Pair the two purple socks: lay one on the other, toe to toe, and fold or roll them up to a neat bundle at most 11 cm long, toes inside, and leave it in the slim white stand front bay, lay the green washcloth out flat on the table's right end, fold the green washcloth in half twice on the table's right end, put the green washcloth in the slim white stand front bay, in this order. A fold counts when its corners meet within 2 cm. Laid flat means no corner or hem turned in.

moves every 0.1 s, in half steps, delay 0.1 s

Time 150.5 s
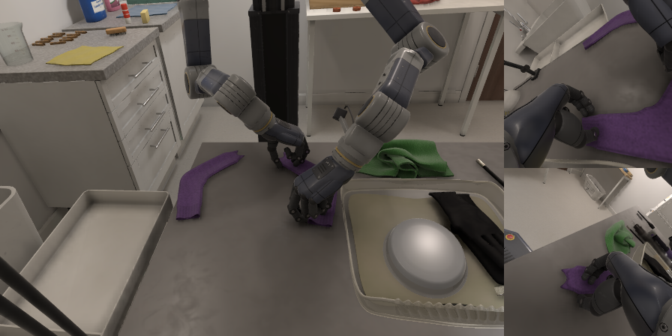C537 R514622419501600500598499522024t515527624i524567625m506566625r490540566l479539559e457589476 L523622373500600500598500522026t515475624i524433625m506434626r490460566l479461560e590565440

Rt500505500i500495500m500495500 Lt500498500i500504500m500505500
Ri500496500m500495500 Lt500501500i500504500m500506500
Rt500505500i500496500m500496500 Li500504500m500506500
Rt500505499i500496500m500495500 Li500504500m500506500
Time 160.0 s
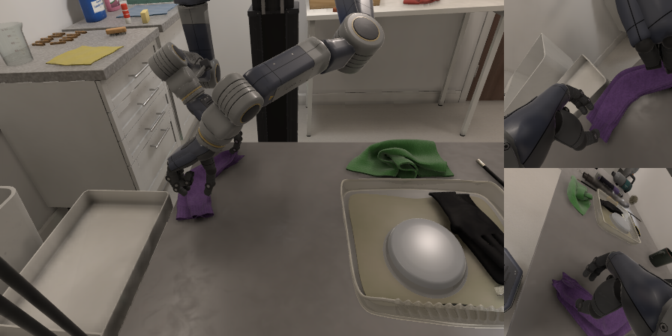C537 R474611427501600500585499447044t515517625i524577626m506577626r490540566l478539560e456593505 L464609384498599490598500480035t515478624i524428625m506428626r490459566l479461559e550554425

R502492505499574502500 L588474521504448500500
R500496504499576502500 L589476524504446500500
R500496504500576500500 L588476521506446501500e590522535
R500496504500576500500e529486544 L589476519506446501500e579520539
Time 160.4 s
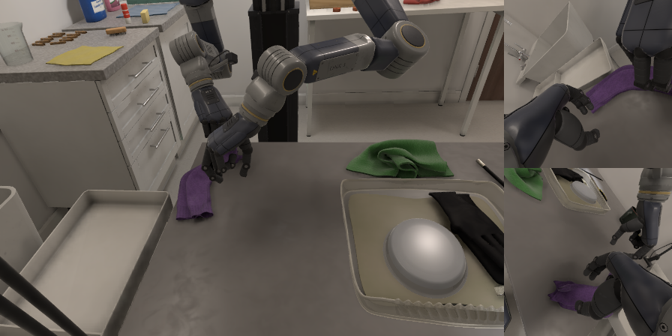C537 R474609428500600500543500410048t515515625i524578626m506578626r490540566l478540560e464591518 L484604388501600493598501520035t515478624i524428625m506428626r490459566l479461559e574560430

R500496504499576502500 L589478519504446500500
R500496504500578500500 L589478519504446500500
R500496504500578500500 L589476519504446500500
R498498504500576500500 L589478519504446500500
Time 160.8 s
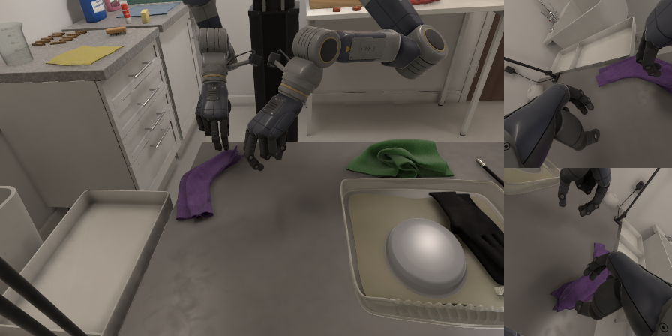C537 R475608429501600500485501401048t515515625i524578626m506578626r490540566l478540560e468589525 L504599392501600497581501558036t515478624i524428625m506428626r490459566l479461559e591566441

R499496502500568500500e474516455 L579480516504452502500e533518549
R499496502500558500500 L565484514504462502500
R498498504500550500500 L557486512503466499500
R497500505502542501500e409512398 L548490512503472499500
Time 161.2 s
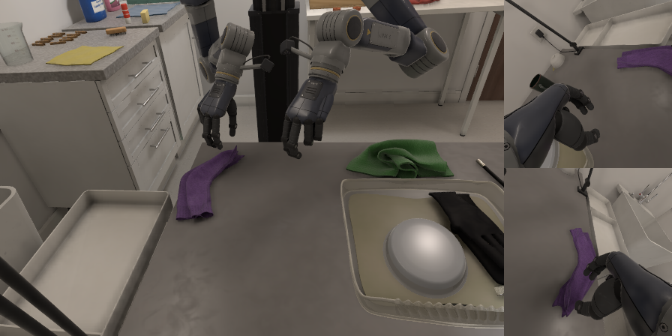C537 R475607429501600499441500420048t515515625i524578626m506578626r490540566l478540560e463592516 L521594395500600499557501582036t515478624i524428625m506428626r490459566l479461559e598571453

R495500504502532501500e412502400 L536492510503478499500
R499498502501520498500 L521494507503486499500
hold
hold
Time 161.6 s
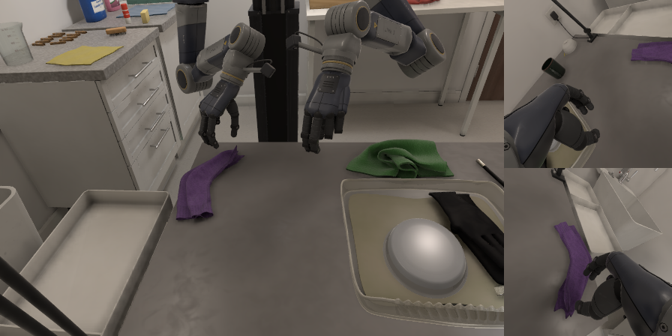C537 R474607429500600499425500434048t515515625i524578626m506578626r490540566l478540560e448593499 L528593396499600500544500590036t515478624i524428625m506428626r490459566l479461559e600573458

hold
R498500499500498500500t500502500i500499500m500499500
R496500487500490500500t500507500i500495500m500494500
R492500471500478500500
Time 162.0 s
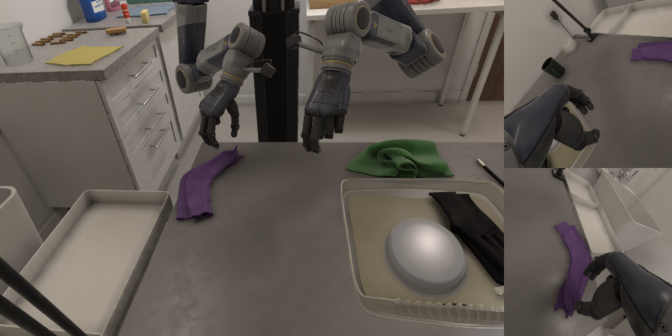C537 R474608428500600500426500433046t515516625i524578626m506577626r490540566l478540560e447593498 L528593397500600500544500590036t515478624i524428625m506428626r490459566l479461559e600573458

R488502444500458500500t500506500i500495500m500494500
R484504422500442500500t500502500i500499500m500499500e472494485 L501498503
R482506409498434499500t501509498i500495499m500495498r500500499l501500499e453488469
R480508404498430499500t500501500i500497500m500499500r500501500l501500500
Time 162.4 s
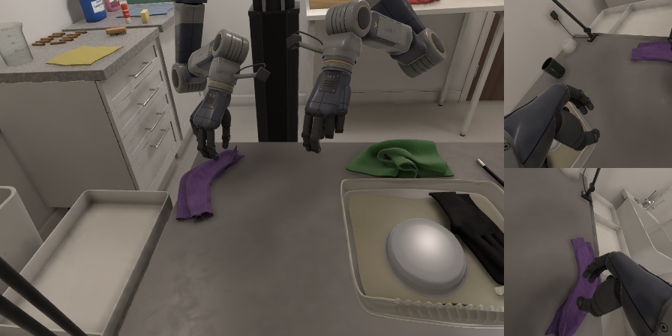C537 R472609414500600501454501411034t515523625i524573626m506571626r490540566l478540560e444592496 L528593397500600500544500590036t515478624i524428625m506428626r490459566l479461559e600573458

R481512402498428499500t501507498i500496499m500496499r500500499l500500499
R485516404498428499500t500497501i500500501m500501501r500500501l500499500
R486524414496436498500
R487532426496446498500
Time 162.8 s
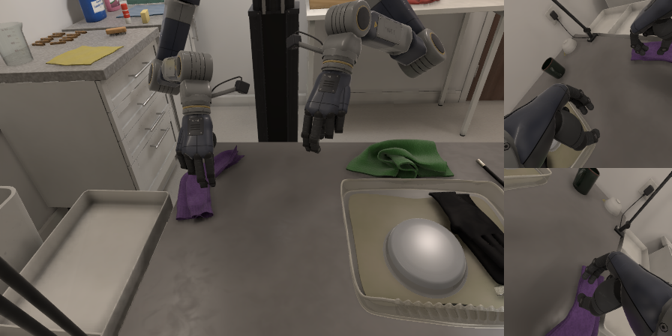C537 R468612393499600501506501400027t515527624i524570625m506569625r490540566l479539559e430586484 L528593397500600500544500590036t515478624i524428625m506428626r490459566l479461559e600573458

R491540452496464498500e471474469
R496542478496482498500t500505500i500494500m500495500
R498532495t500507500i500493500
R499520502498498499500i500493500m500494500
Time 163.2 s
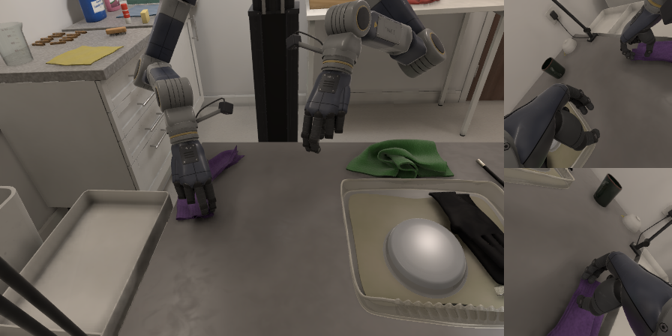C537 R466621384500600500528500404026t515526625i524568626m506567626r490540566l479539559e423581478 L528593397500600500544500590036t515478624i524428625m506428626r490459566l479461559e600573458

R500510504t500506500i500492500m500494500
R499508506t500506500i500493500m500495500
R499508506t500506499i500492499m500494499
R498508508t500506499i500492499m500494499
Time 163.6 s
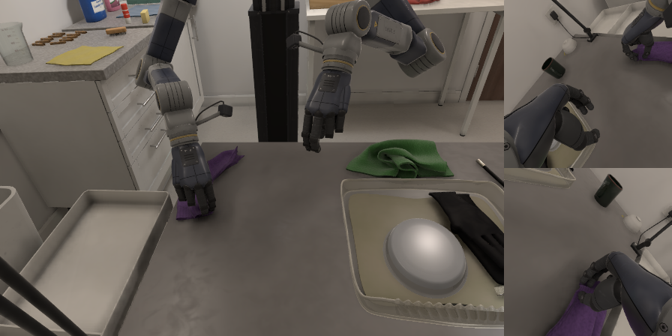C537 R466622384500600499529499404011t515533625i524559626m506561625r490540566l479539559e424582479 L528593397500600500544500590036t515478624i524428625m506428626r490459566l479461559e600573458

R498508508502500501500t500506499i500493499m500495500
R498506508t500504500i500495500m500496500
R500506509t500504500i500495499m500496500
Rt500504500i500494499m500495500
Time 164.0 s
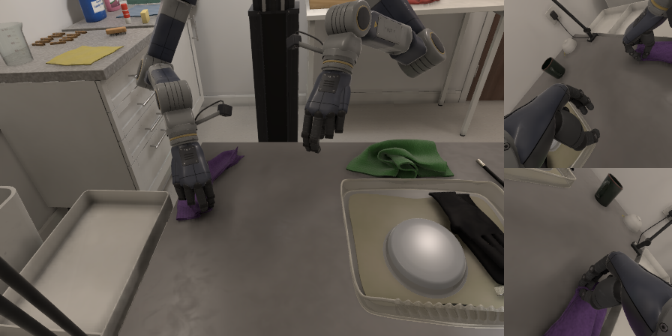C537 R465622385500600499529499404001t515538624i524552626m507555625r490540566l479539559e424582480 L528593397500600500544500590036t515478624i524428625m506428626r490459566l479461559e600573458

R499506506t500505500m500495500
R499506506t500506500m500494500
Rt500502500m500494500
Rt501511496i497494498m499494497r500500499
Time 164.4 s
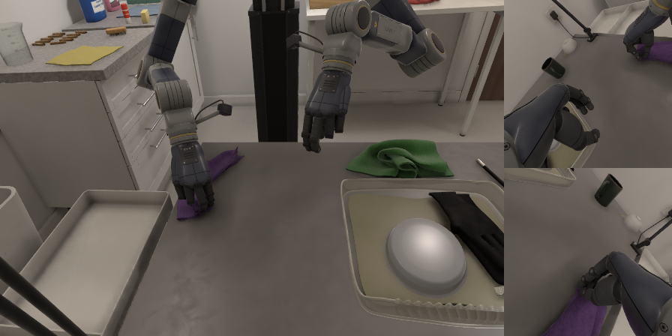C537 R465622385500600499529499404000t515538626i526550626m507552627r490540566l479539559e424582480 L528593397500600500544500590036t515478624i524428625m506428626r490459566l479461559e600573458

R501504507t503526489i495488495m498488493r500500497l500501498
R500496509t505539481i493483492m497483489l501500497
R498482508t506541479i492482491m498481489r500500497
R499472506m498481488r500500497l501501497
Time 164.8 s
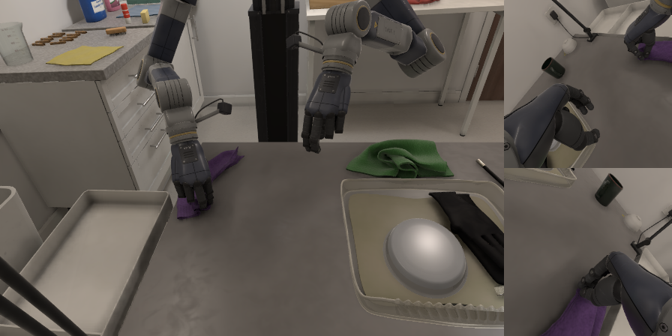C537 R465621386500600500529500404000t514539625i525548625m507551626r490540564l479539557e424582481 L528593397500600500544500590036t515478624i524428625m506428626r490459566l479461559e600573458

R500474504r500500497l501501497
R500484504r500500497
R501490503i492484492r500500497l500500498
Rl500500498 L499500502
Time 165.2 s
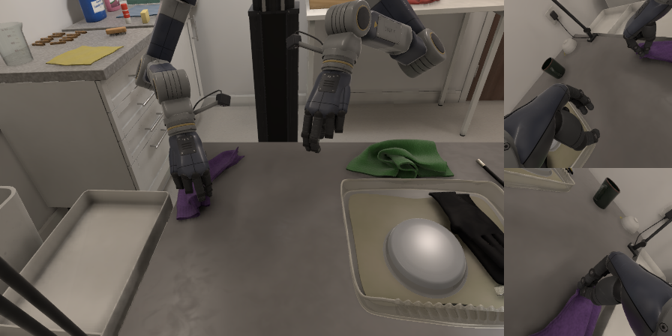C537 R465617387500600500529500404000t514540625i525547625m506551626r490540560l480540554e423582480 L528593397500600500544500590036t515478624i524428625m506428626r490459566l479461559e600573458

Rr500501497
Rl500501498
hold
Rr499501499
Rl500501499
Rr499501499
Rr500502499
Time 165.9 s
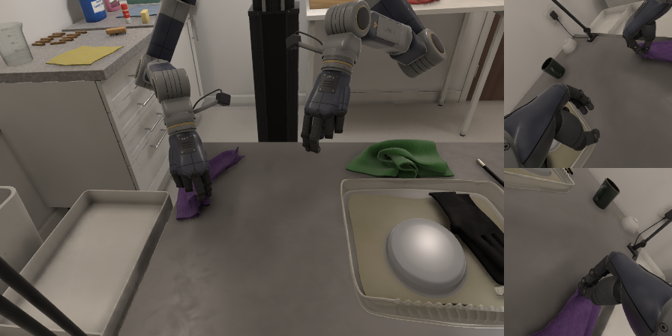C537 R465616387500600500529500404000t514540625i525547625m506551626r490542556l478542551e423582480 L528593397500600500544500590036t515478624i524428625m506428626r490459566l479461559e600573458

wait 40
R495494504500504500500
R487488507500510500500
R474486507500520500500i493483491
R465490507500524500500
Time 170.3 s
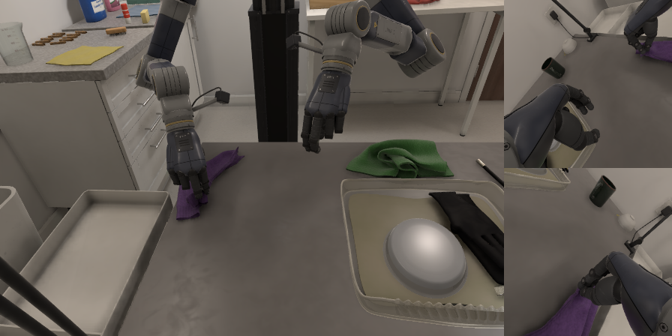C537 R463615387500600500523500403000t514540625i525547625m506551626r490543556l478542551e423582481 L528593397500600500544500590036t515478624i524428625m506428626r490459566l479461559e600573458

R470502502500522500500
R479514498500516500500
R492522494500508500500t504526488i497492496m499490493r500499502l500499501
R504524493t502501497i501511502m500507498r500499504l501499503e498500495
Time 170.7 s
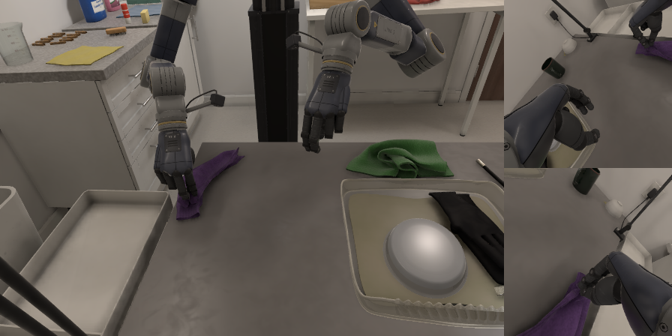C537 R457616387500600500509500400000t514540625i524548625m506551626r490543556l478542551e425584484 L528593397500600500544500590036t515478624i524428625m506428626r490459566l479461559e600573458

R507516495t501483499i501517500m500516499r500497507l501498507
R504508497t501479500i500520501m500519500r500498508l500499505
R501502498t500479501i499518499m500517501l500499503
R499500497t500491500i499510499m500507500r500500502l500500502
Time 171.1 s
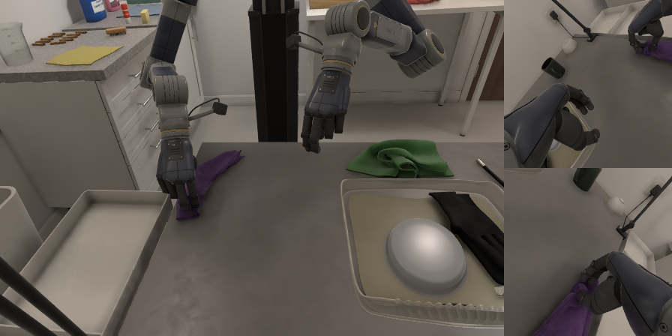C537 R458620386500600500509500400026t515526624i524566626m506568625r490540564l479540557e425584483 L528593397500600500544500590036t515478624i524428625m506428626r490459566l479461559e600573458

R501498498t500498500i499503499r500500501
R501498498t500501500m500499500r500500501l500500502
R499500497
R499500497
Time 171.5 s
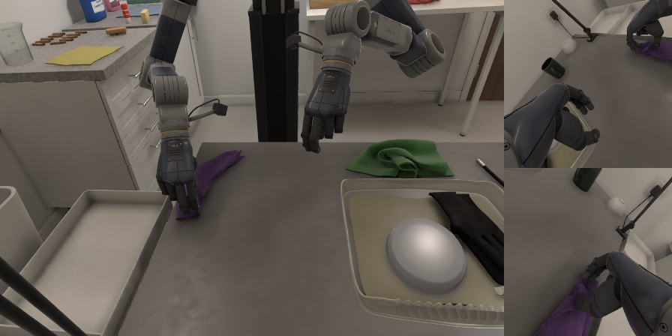C537 R458620385500600500509500400036t515521624i523572625m506572625r490540566l478539558e425583482 L528593397500600500544500590036t515478624i524428625m506428626r490459566l479461559e600573458

R501498498l501500501
R501498498
hold
hold
